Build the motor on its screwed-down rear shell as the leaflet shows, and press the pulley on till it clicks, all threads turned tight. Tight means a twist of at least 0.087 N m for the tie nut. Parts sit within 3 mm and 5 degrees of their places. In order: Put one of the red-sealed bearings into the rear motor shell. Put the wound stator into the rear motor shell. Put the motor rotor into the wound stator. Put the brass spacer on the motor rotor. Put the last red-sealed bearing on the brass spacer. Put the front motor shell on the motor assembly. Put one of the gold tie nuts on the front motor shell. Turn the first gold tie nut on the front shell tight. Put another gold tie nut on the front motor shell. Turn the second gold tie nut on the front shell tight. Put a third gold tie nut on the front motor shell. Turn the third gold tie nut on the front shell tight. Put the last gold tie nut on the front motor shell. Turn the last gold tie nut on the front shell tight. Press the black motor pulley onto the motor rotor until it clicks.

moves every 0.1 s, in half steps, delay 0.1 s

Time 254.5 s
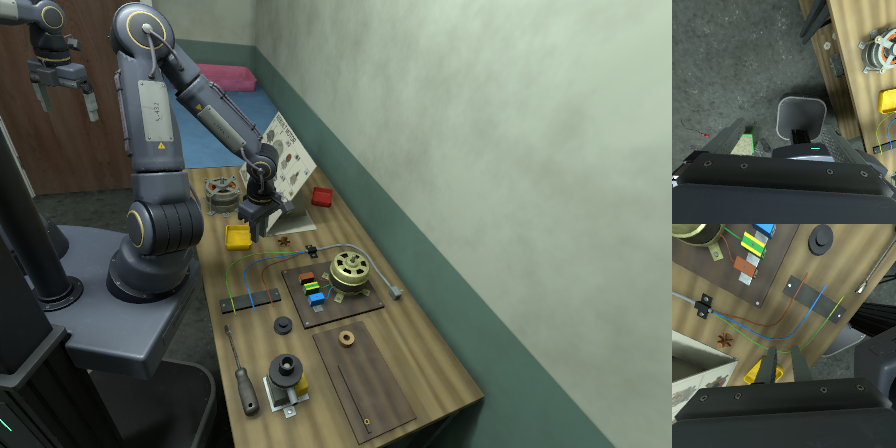C538 R476661425499600501450500414020e421547422 L342616473500600500600500491110e310540403

R573498409499472498500
R573498409499472498500
R573498409499474498500
R573498409499474498500
R573498409498472497500
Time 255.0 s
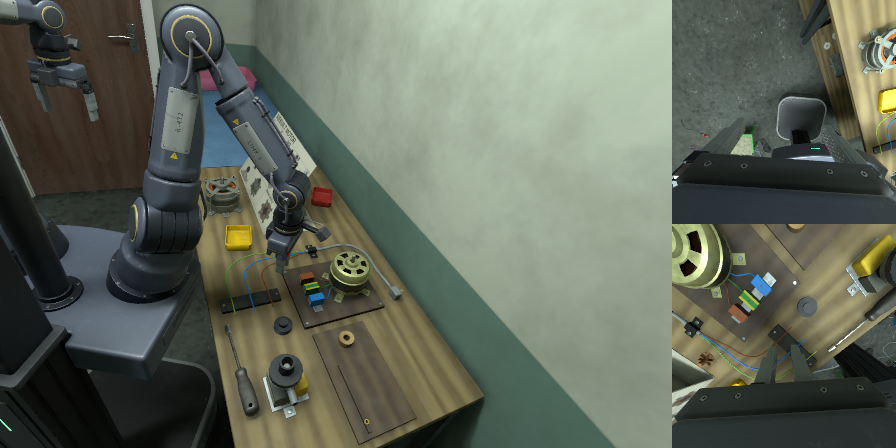C538 R495661400499600501474501403020e448541408 L342616473500600500600500491110e310540403

R574498406499472498500
R569498411497474499500
R569498414497474499500e540514333
R565500416498476497500
R563506417499476498500
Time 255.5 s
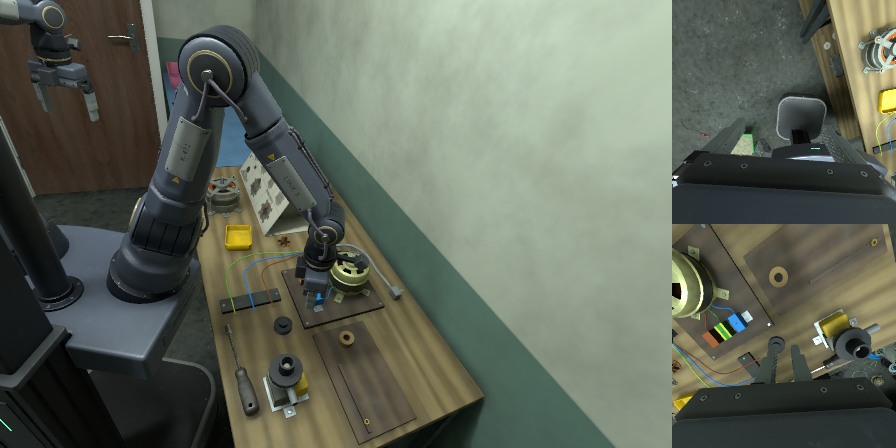C538 R514661377499600500500500400020e465542376 L342616473500600500600500491110e310540403

R567506415499474498500
R568510412499474498500
R568516409497474499500
R566522413498476501500
R563526417500478500500
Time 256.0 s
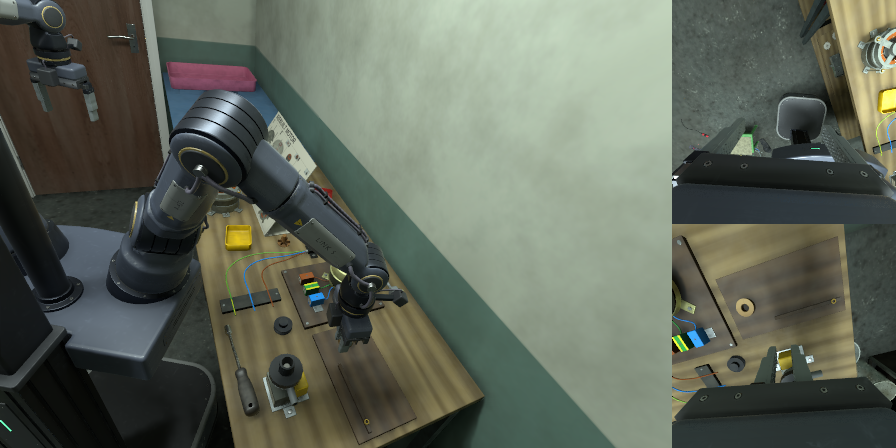C538 R532665353500600500525500403020e473555347 L342616473500600500600500491110e310540403

R560536418499482498500
R557548425499486498500
R545562441499490498500
R530570460499494498500
R517564481e528546489
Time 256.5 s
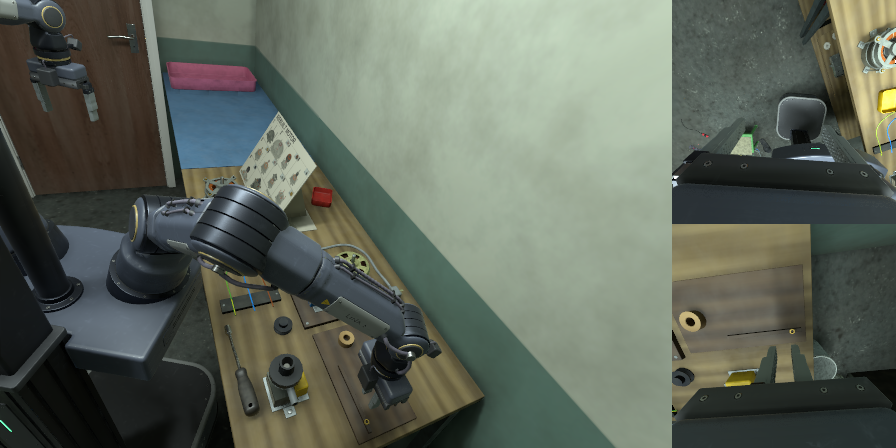C538 R548677332499600500540501408020e483575331 L343616472500600500600500491110e310540403

R507552496
R501528502
R498510501
R498498501
hold
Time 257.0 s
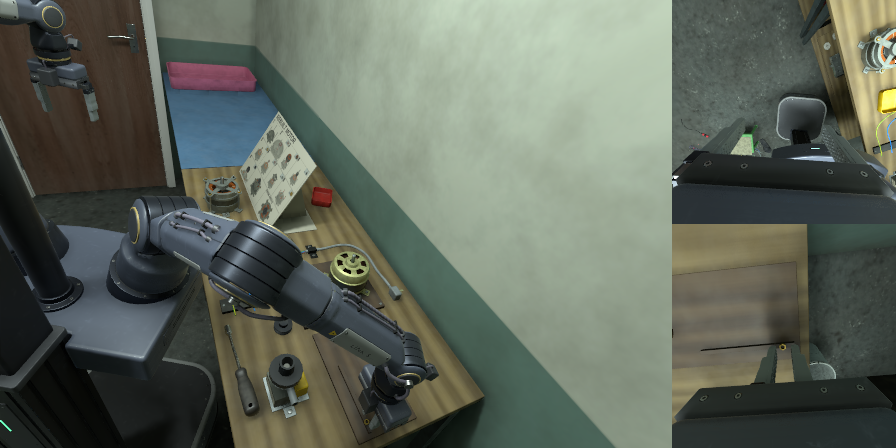C538 R550689330500600500541500409020e488583329 L343616473500600500600500491110e310540403

hold
hold
R498498501
R495498503
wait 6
R498508501
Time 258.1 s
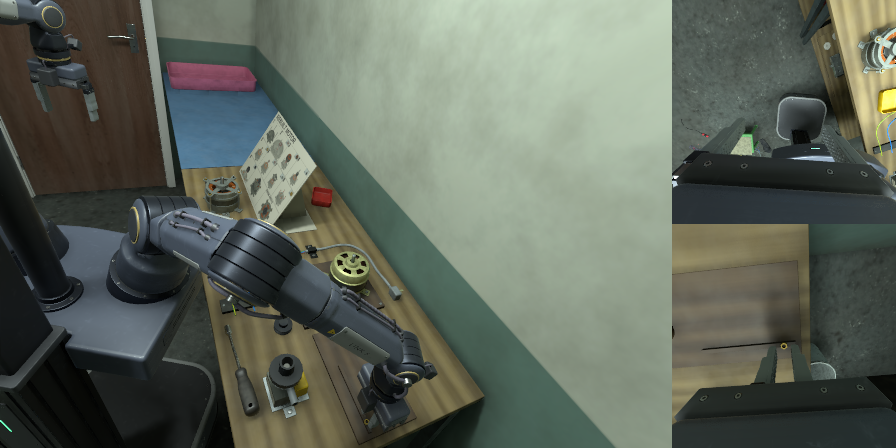C538 R550689330500600500541500409020e487583329 L343616473500600500600500491110e310540403

R497520499
R497524499
R497522499
R497514499
hold
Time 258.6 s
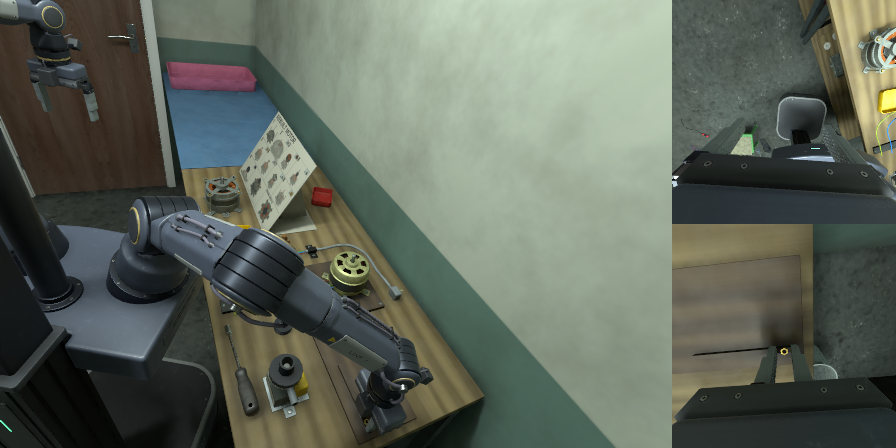C538 R549695330500600500541500409020e489586328 L343616473500600500600500491110e310540403

hold
R498498501500500500480
hold
hold
hold
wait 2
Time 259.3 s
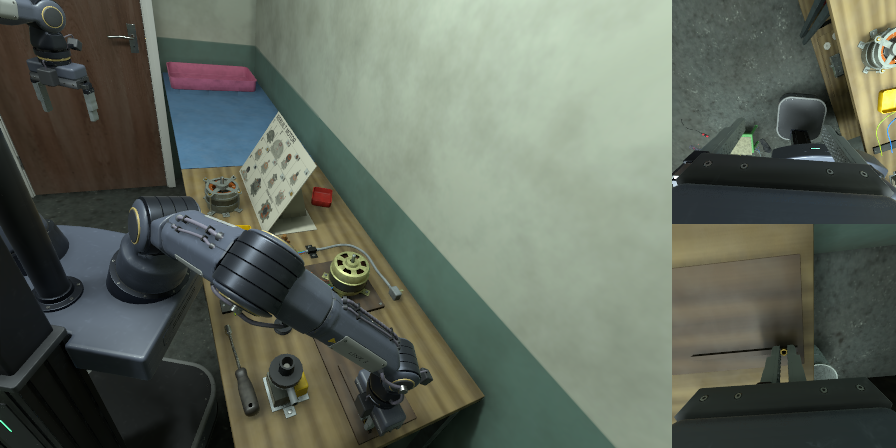C538 R549695330500600500541500409009e489586328 L343616473500600500600500491110e310540403

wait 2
R498474501
R498448501
R495426503
R490414515500498500500
R478412535500490500500
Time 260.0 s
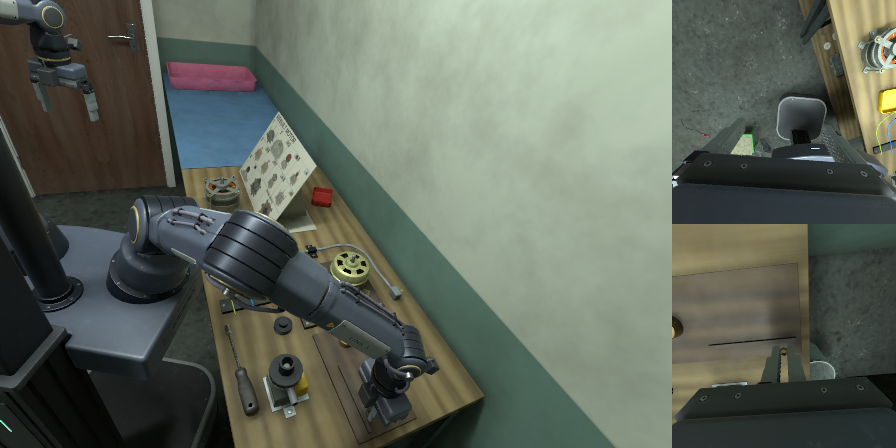C538 R549683331500600500541500409009e486580329 L343616472500600500600500491110e310540403

R465428556501482502500
R454442574501472502500
R448454587500462500500
R445466590500452500500
R445476590501444502500e475456537
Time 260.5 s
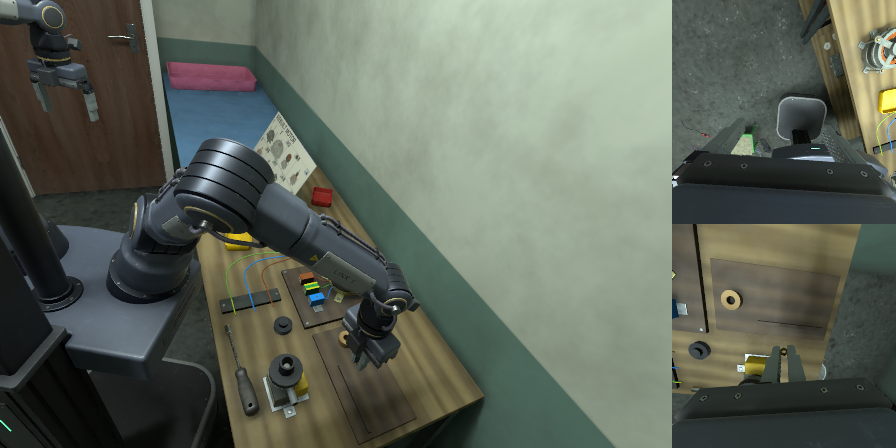C538 R538666349501600499563499422009e476562338 L342616473500600500600500491110e310540403

R444482593501438502500
R443484596501436502500
R444488593501436502500
R445492595501434502500
R443494596500434500500
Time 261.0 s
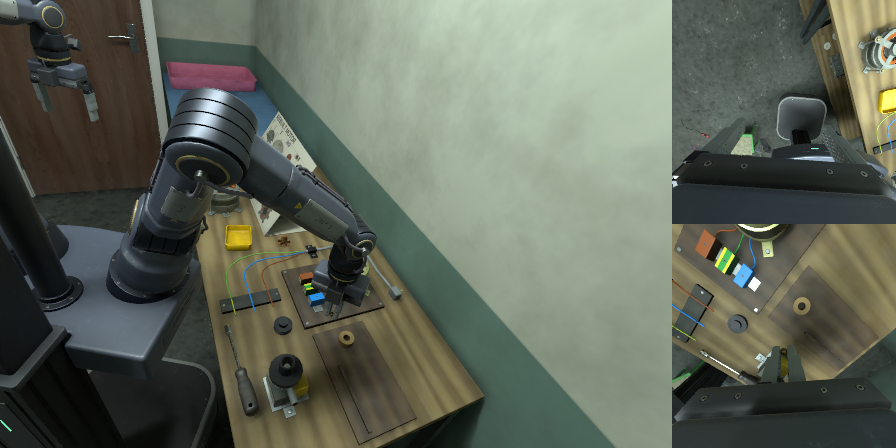C538 R523662375500600500596500471009e470552347 L342616473500600500600500491110e310540403

R445494595502434499500
R444496593503436501500
R443498596501434502500
R443500596500434500500
R446500592500436500500
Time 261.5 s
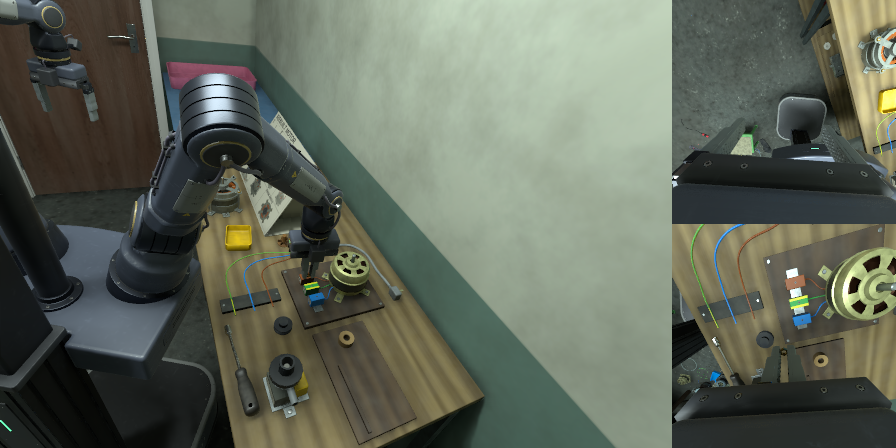C538 R507661401500600499594500533009e471550354 L342616473500600500600500491110e310540403

R443498596501434502500
R443498596501434502500
R446498592503438501500
R449498588503440501500e568540528
R449498588500440500500e583556534
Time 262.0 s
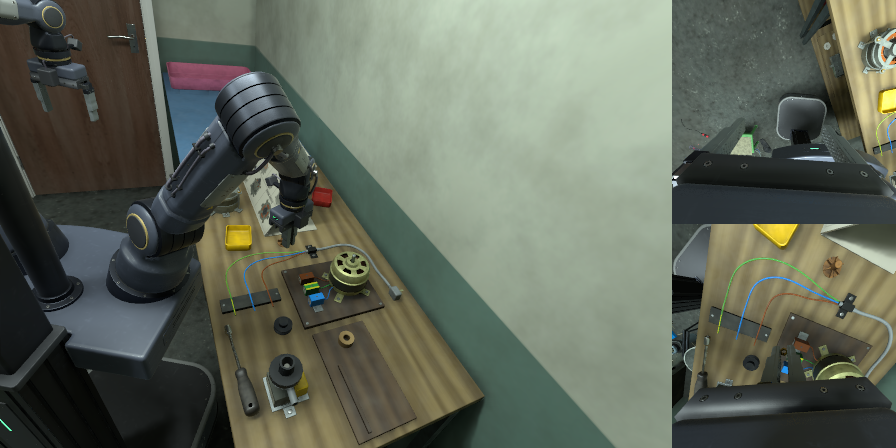C538 R492661426500600500558500582009e480551366 L342616473500600500600500491110e310540403

R447500594500436500500
R443498596502436499500
R442498597503436501500
R440498598501434502500
R442498597500434500500
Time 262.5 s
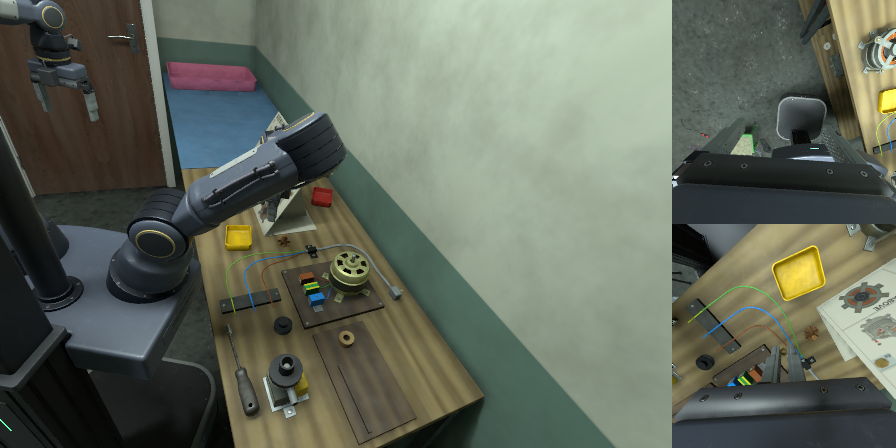C538 R478661452500600500501500600009e500567382 L342616473500600500600500491110e310540403

R441496595502434499500
R443496591502436499500
R449498581500444500500
R459498566500454500500
R462498560503458501500e501564568
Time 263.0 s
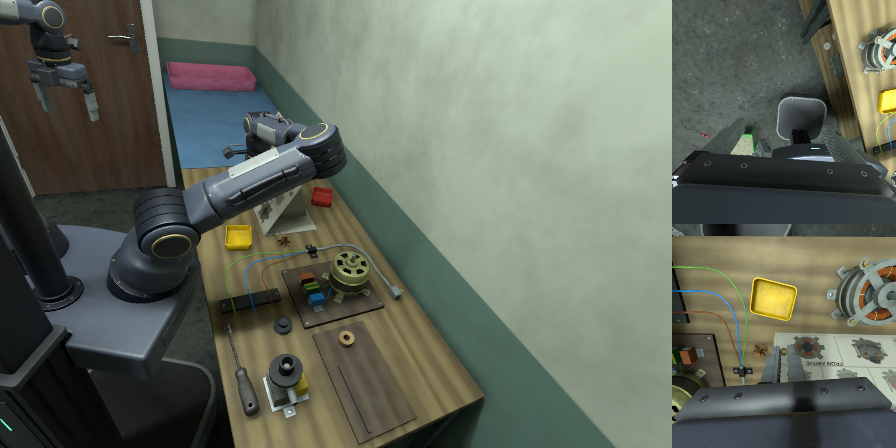C538 R463661476500600499446501584009e505582411 L342616473500600500600500491110e310540403

R464498550501462502500e519632567
R478500535500474500500e518674561
R494500517e505648541
R499498503502498499500e497580520
hold
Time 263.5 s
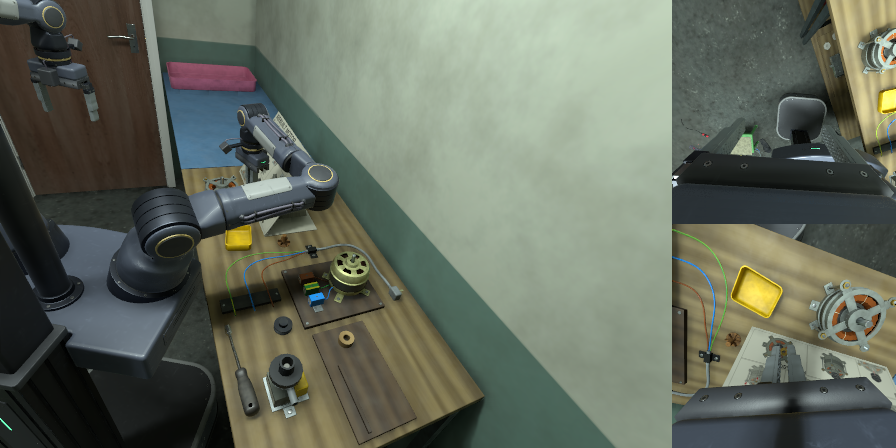C538 R457661486499600500427500568009e507614428 L343616473500600500600500491110e310540403

hold
R499500498
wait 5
R500500496
hold
hold
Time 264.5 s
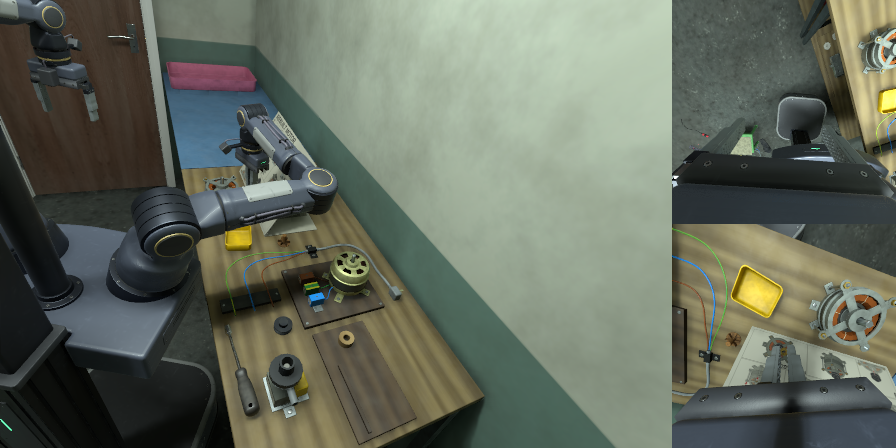C538 R457661486500600500427500568009e507617428 L342616473500600500600500491110e310540403

hold
R497488483500502500500e505474488
R498476464500504500500e510450474
R498464444500506500500e514428455
R499456429498510501500e517434445
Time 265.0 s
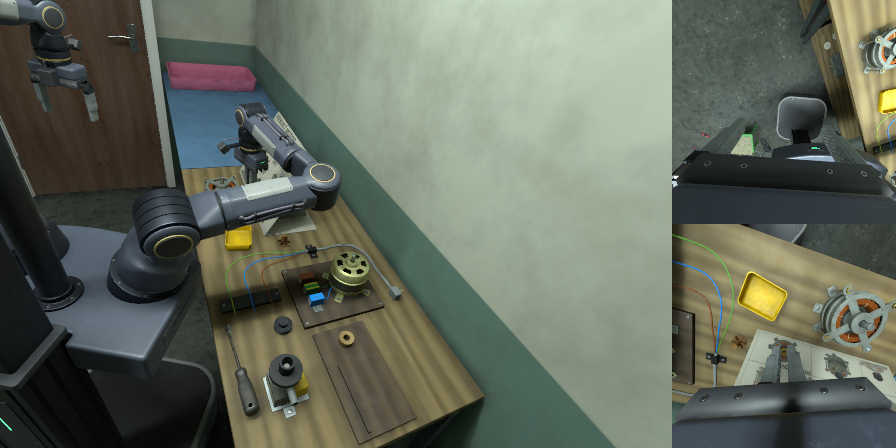C538 R457658481500600500428500569009e509612425 L342616473500600500600500491110e310541403

R499452420498510501500e515448441
R498452423500510500500e508436436
R497452421500510500500e503434432
R496452420498510501500e506456433
R498454423498510501500e498452428
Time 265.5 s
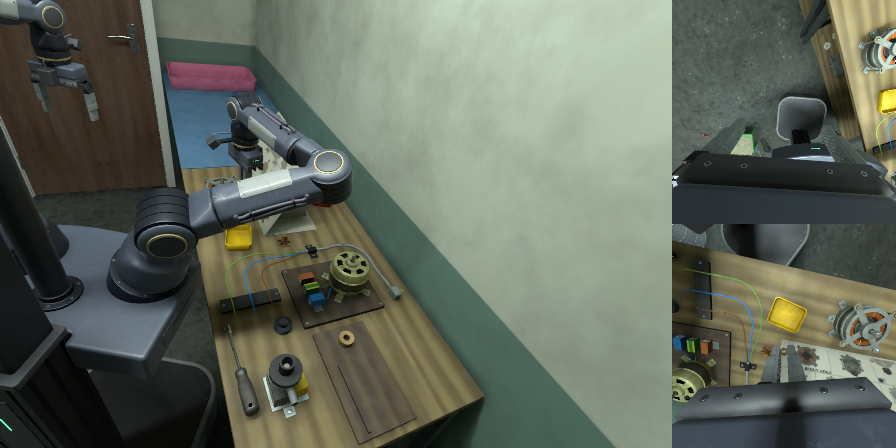C538 R457645460500600501435500576009e512594407 L342616473500600500600500491110e310540403

R499454425498510501500e491440418
R497462437498508501500
R498472455
R499486478500502500500
hold
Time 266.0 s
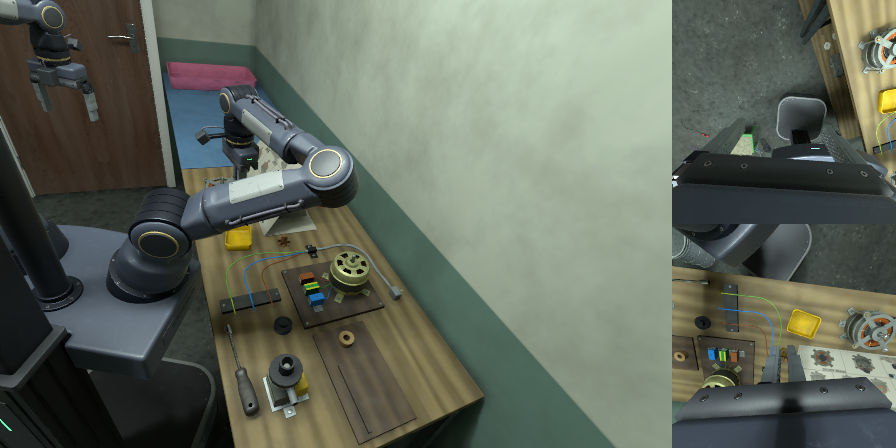C538 R457636444500600500440500580009e511583389 L342616473500600500600500491110e310540403

R499498498
hold
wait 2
R500496496e493488492
R498494492500498500500e488474482
R497492490500496500500e479464475
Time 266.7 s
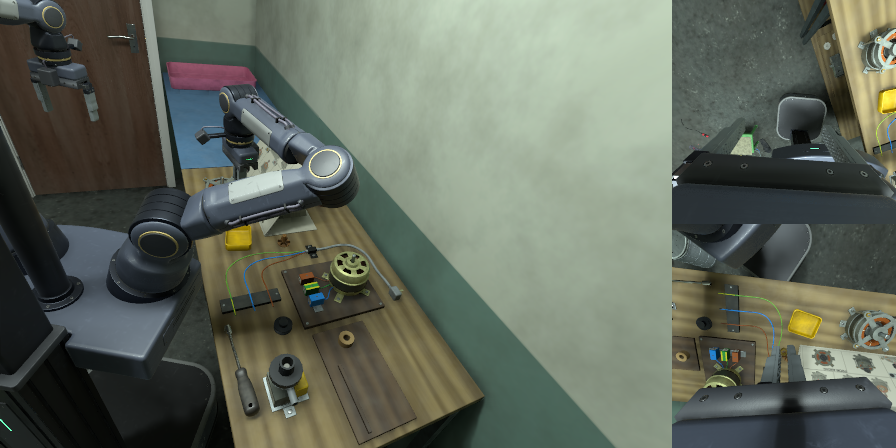C538 R457635444500600500441500581009e511582388 L342616473500600500600500491110e310540403

R497490490500496500500e472452470
R497490490500496500500e463442466
R495490491500494500500e452434463
R492492493500494500500e441430464
R489494497501496502500e431428470
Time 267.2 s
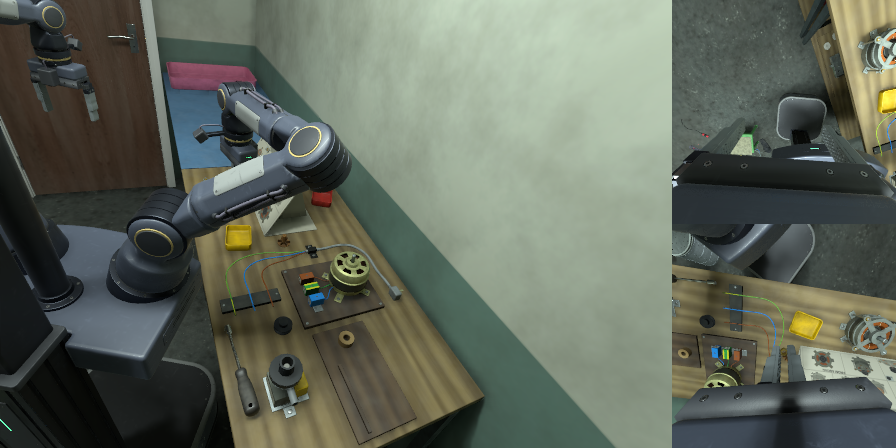C538 R457633442500600499437501578009e502568379 L342616473500600500600500491110e310540403

R489498501500496500500e421428478
R490504508500496500500e412430490
R492510514e411436504
R495516519501498502500e411444517
R499522523e413452528
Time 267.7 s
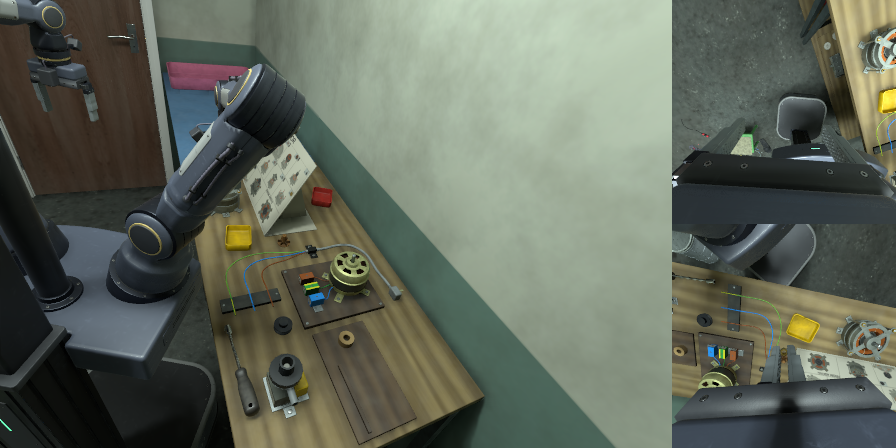C538 R454634444500600499435500576009e479549375 L342616473500600500600500491110e310540403

R504526523
R510526522502498499500
R512524518
R511524516500500500500
R512524514
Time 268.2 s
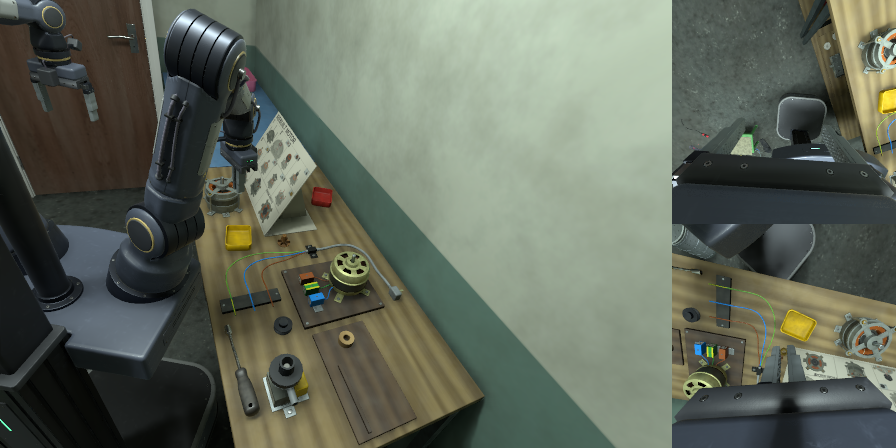C538 R456641450500600500434500575009e457539385 L342616473500600500600500491110e310540403

R511518508
R509512504
R505506502
hold
hold
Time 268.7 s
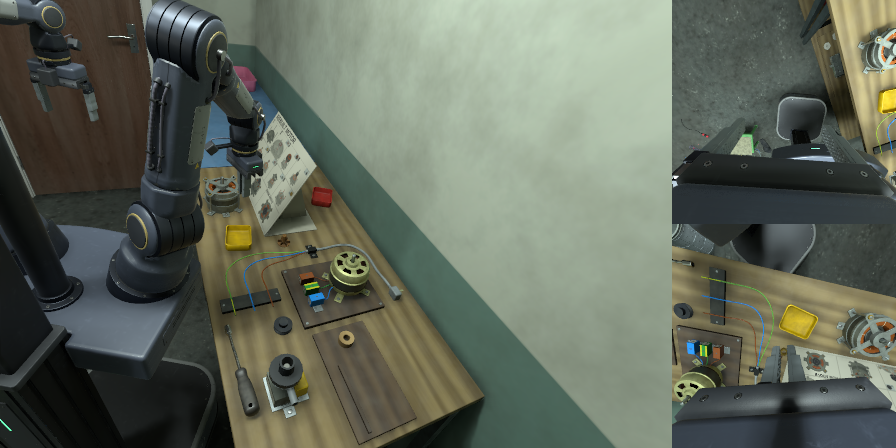C538 R459646453500600500434500575009e450538393 L342616473500600500600500491110e310540403

R493500516
R485500538500496500500
R477500566500490500500
R471500583500484500500
R468504591500478500500e458520581
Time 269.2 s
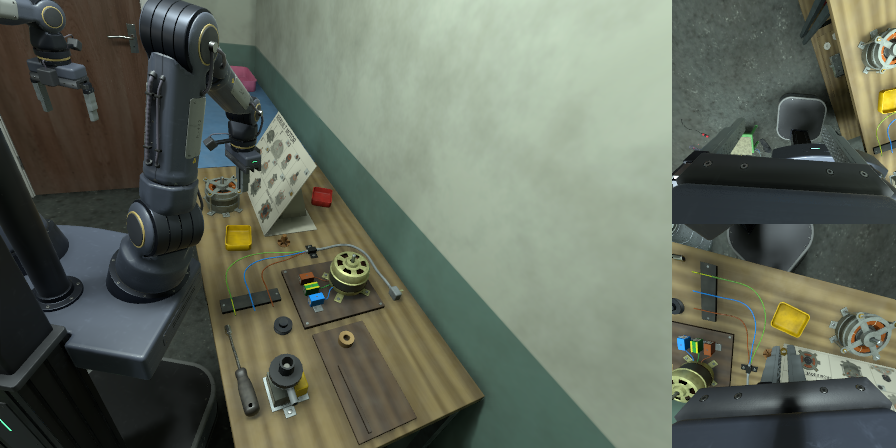C538 R456646461500600500432500573009e443538402 L342616473500600500600500491110e310540403

R468506594503474501500e464526580
R468508591503472501500e471530576
R468510594501472502500e476536575
R468514591501472502500
R468518591501472502500e499544572
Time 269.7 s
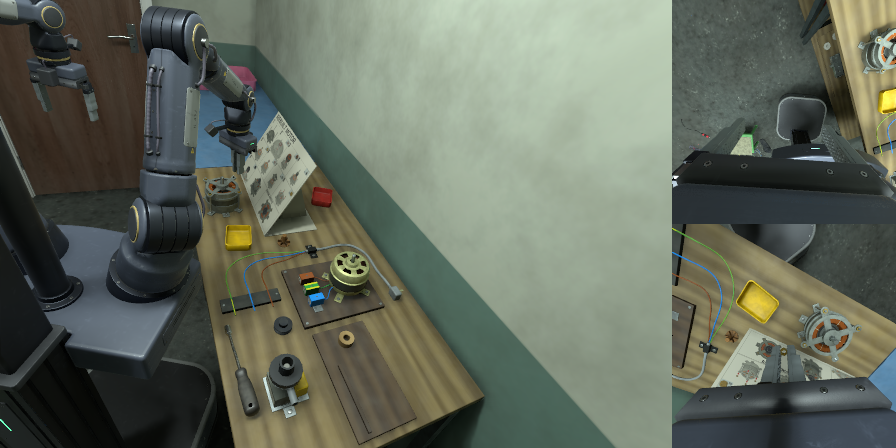C538 R447648487500600499416501555009e434546423 L342616473500600500600500491110e310540403

R470522590502474499500e514548570
R472530589502472499500e517556571
R474540581503474501500e517562568
R475552578503474501500e513570568
R481564564500476500500e515572563
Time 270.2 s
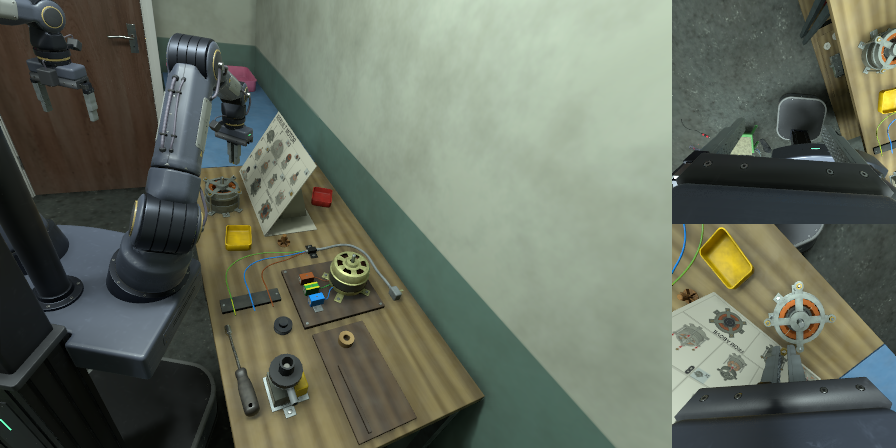C538 R438656512500600499405500531009e436560443 L342616473500600500600500491110e310540403

R487570546502482499500e510566551
R494564526503490501500e511550535
R496548509e513532520
R498524501
R501508497
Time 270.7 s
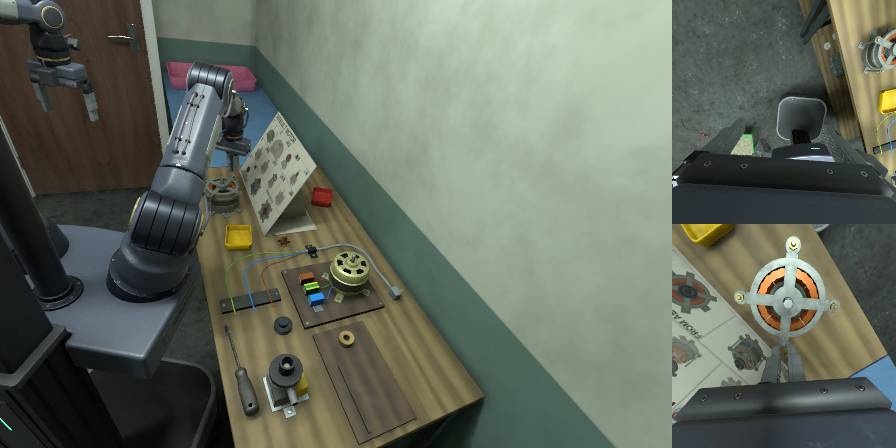C538 R435673523500600500402500518009e439576455 L342616473500600500600500491110e310540403

R501498497
hold
hold
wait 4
R502502499
R503506498
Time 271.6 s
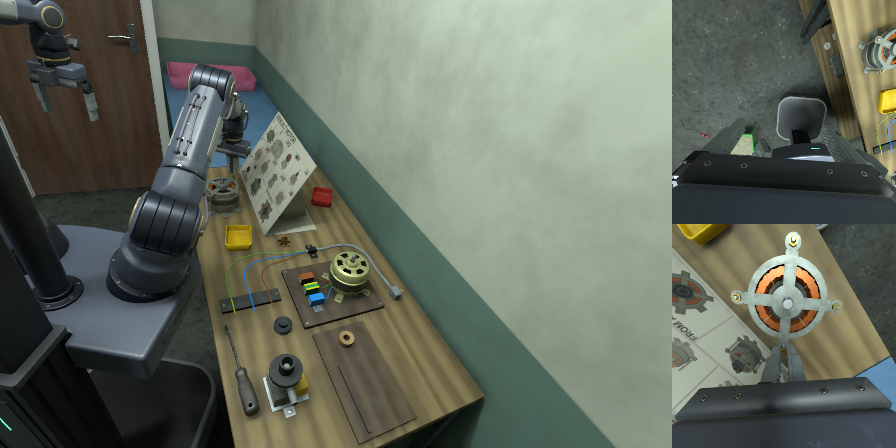C538 R435674523500600500402500518009e439576455 L342616473500600500600500491110e310540403

R503510498
R501510497
R499510498
R499510498
R501506497
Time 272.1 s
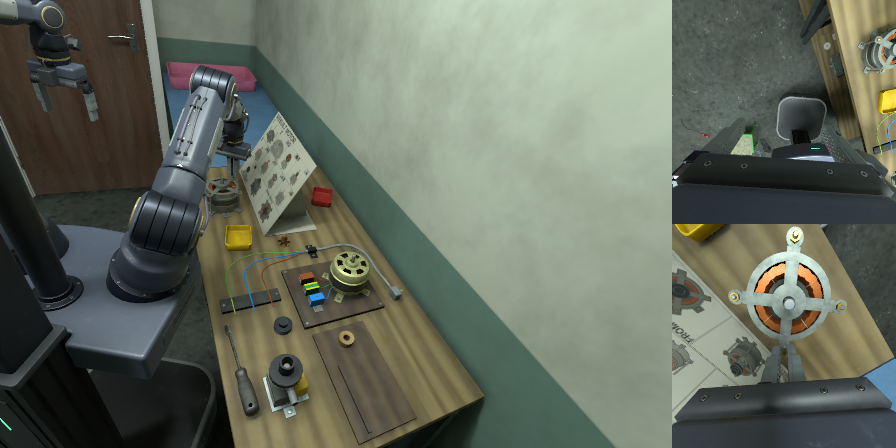C538 R435676523500600500402500518009e440577456 L342616473500600500600500491110e310540403

hold
hold
R499506498500546500500
R499506498500592500500
R499506498500608500500
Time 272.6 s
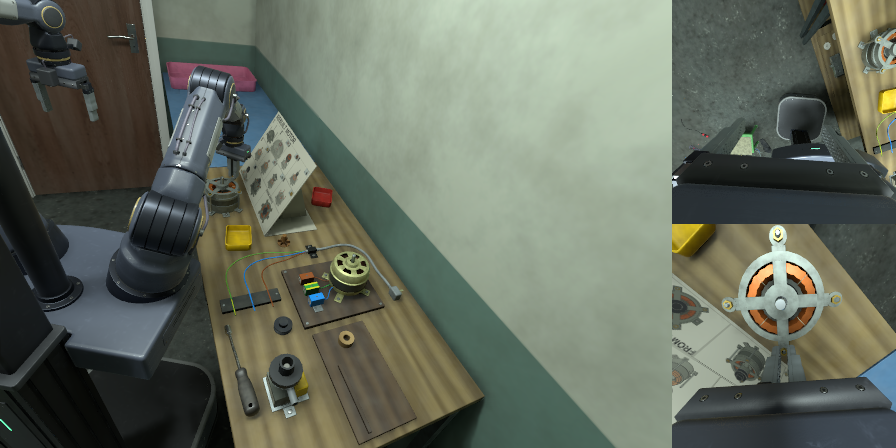C538 R435676523500600500409500540009e439578456 L342616473500600500600500491110e310540403

R499506498499610498500
R499506498499612498500e461508504
R499506498502612499500
R499506498502612499500
R499506498500612500500
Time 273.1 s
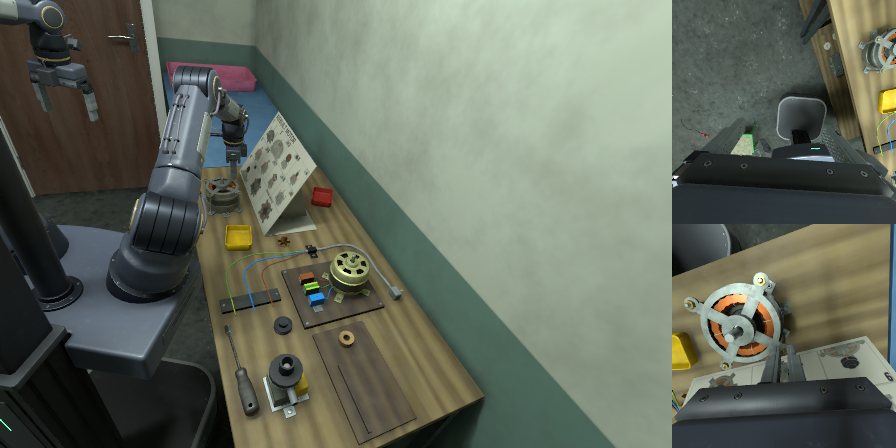C538 R435677523500600500488500599009e431578456 L342616473500600500600500491110e310540403

R499506498500612500500
R497506499499612498500e461516504
R497506499499614498500
R497504499500612500500
R497504499502612499500
